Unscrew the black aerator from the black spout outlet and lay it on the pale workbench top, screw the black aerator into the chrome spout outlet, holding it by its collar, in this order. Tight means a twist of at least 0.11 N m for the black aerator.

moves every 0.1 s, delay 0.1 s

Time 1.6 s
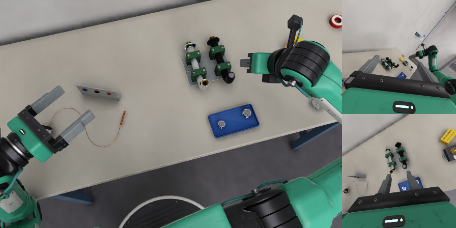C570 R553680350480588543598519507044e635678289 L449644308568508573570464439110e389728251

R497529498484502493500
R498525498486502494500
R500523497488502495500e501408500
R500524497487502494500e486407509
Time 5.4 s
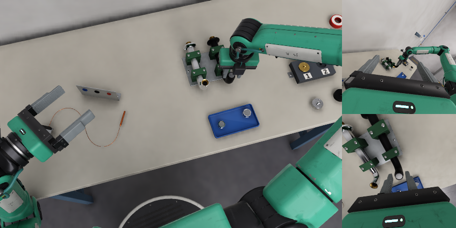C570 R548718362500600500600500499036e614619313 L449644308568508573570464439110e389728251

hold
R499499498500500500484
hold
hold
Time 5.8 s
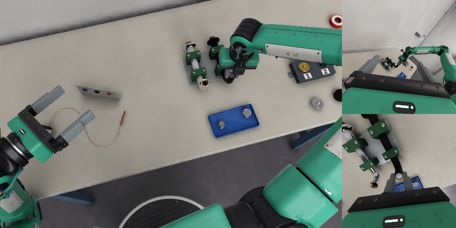C570 R548718362500600500600500499022e614618313 L449644308568508573570464439110e389728251

hold
hold
R500499499500500500490
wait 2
R500499499500479500500
R500499499500458500500
R499499499500451500500
R499499498500450500500
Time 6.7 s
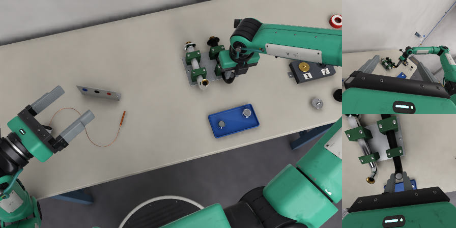C570 R548718362500600500592500539021e615620313 L449644308568508573570464439110e389728251

R499499498500450501500e504509500
R500499498500450501500
R500499498500450500500
R500499498500450500500
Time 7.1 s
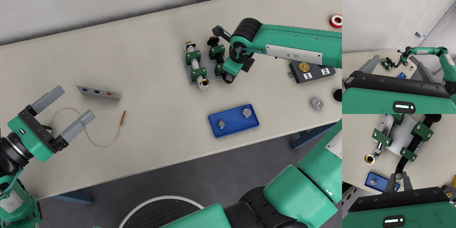C570 R548718362500600500540500592021e616623313 L449644308568508573570464439110e389728251

R499499499500451501500
R499499499500451500500e502507502
R500499499500450500500
R500499499500450501500
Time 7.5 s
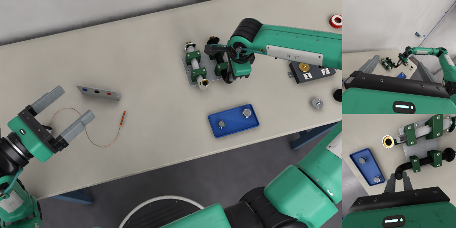C570 R548718362500600500466500594021e618626313 L449644308568508573570464439110e389728251

R499499499500451500500
R499499499500451500500
R499499499500450500500
R499499499500450500500e501505501
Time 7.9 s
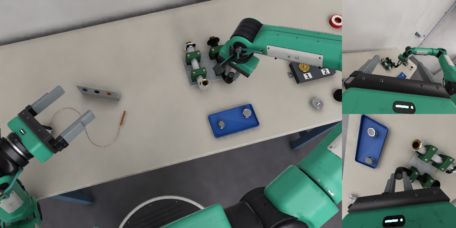C570 R549718362500600500411500545021e618626313 L449644308568508573570464439110e389728251

R499499499500450500500
R499499499500451500500
R499499499500451501500
R499499499500454501500
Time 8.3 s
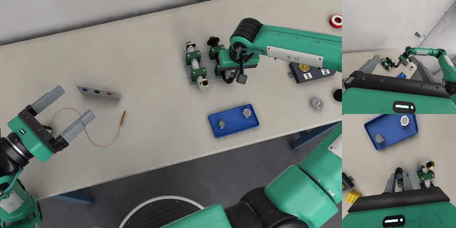C570 R549718362500600500404500472021e619628313 L449644308568508573570464439110e389728251

R499499499500471500500
hold
hold
R498499499
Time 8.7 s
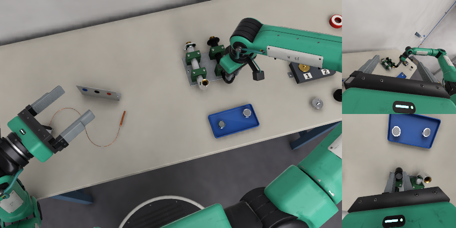C570 R549718362501600499420500440021e619628313 L449644308568508573570464439110e389728251

R498499499500500501511
hold
hold
hold
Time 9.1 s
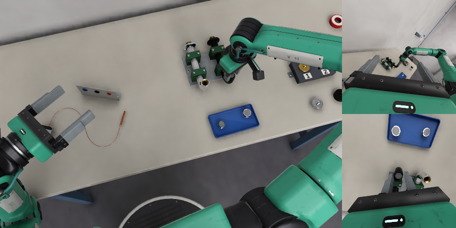C570 R548718362500600499420499440032e619628313 L449644308568508573570464439110e389728251

R500499499501504500500
R500499499501523499500e500501501
R500499498500543499500
R500499498500551500500
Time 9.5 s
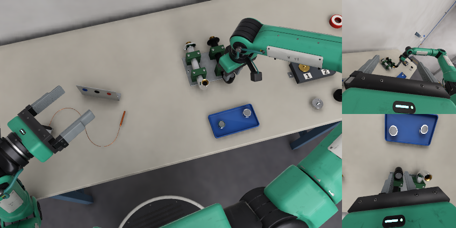C570 R548718362500600500408500461032e619628313 L449644308568508573570464439110e389728251

R499498499500552500500
R499498499500553500500e497497502
R500498499500553500500
R500499498500553500500
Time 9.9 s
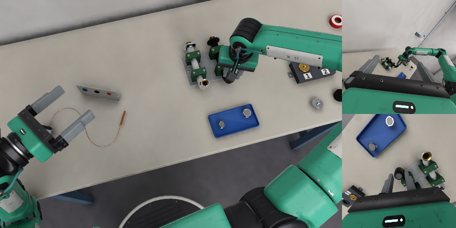C570 R548718362500600500408500539032e618627313 L449644308568508573570464439110e389728251

R500499499500553500500
R499499499500553500500e497497502
R499498499500553500500
R500499498500553499500
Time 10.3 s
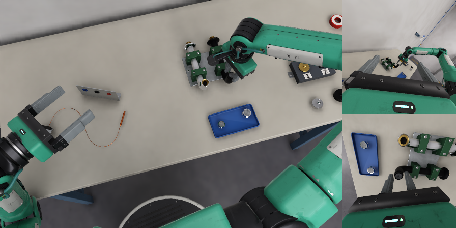C570 R548718362499600499465500594032e617625313 L449644308568508573570464439110e389728251

R500499499500553499500e497496502
R500498499501553500500
R500499498501553500500
R500499498500553500500
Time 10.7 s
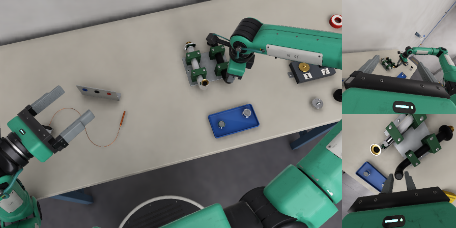C570 R548718362500600500544500590032e617623313 L449644308568508573570464439110e389728251

R499498499500552500500
R499498499500553499500e494494503
R500499499500553499500
R500499499500553500500
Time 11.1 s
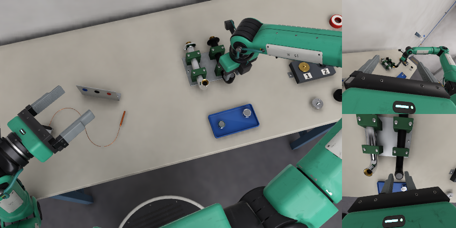C570 R548718362500600500595500531032e615620313 L449644308568508573570464439110e389728251

R500498498500553500500
R500498498500553500500
R500499499500553500500e493492503
R500499499500553499500
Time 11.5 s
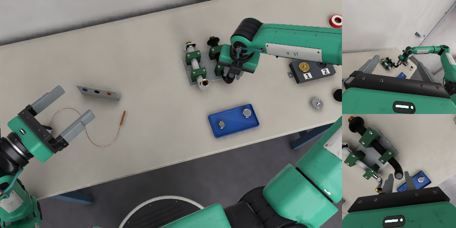C570 R548718362500600500588500452032e612616313 L449644308568508573570464439110e389728251

R500499499500553499500e491491503
R499498499500552500500
R500498498500549500500
R500498498500531499500
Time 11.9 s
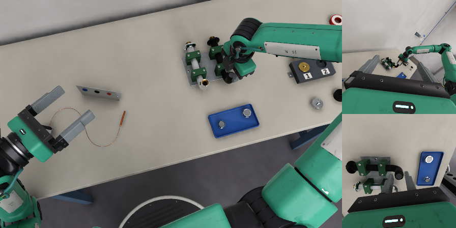C570 R548718362500600500527500404032e609611314 L449644308568508573570464439110e389728251

hold
R499499499500501500500
R500499499500500500482
hold
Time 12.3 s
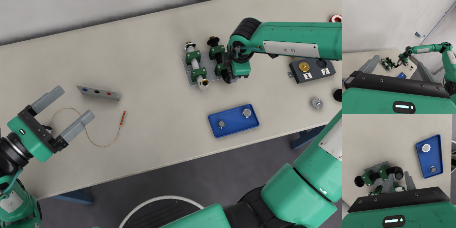C570 R548718362500600500509500400032e608610314 L449644308568508573570464439110e389728251

hold
hold
R499499499501496500500
R499499499501477500500
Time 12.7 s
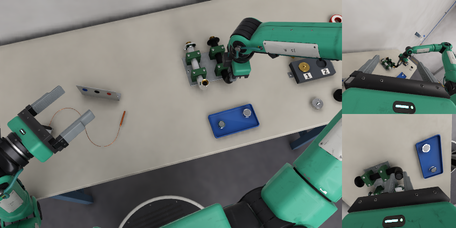C570 R549718362500600500510499401022e608610314 L449644308568508573570464439110e389728251

R499499499500457501500e508513501
R499499499500449501500
R499499498500447501500
R499499498500447500500
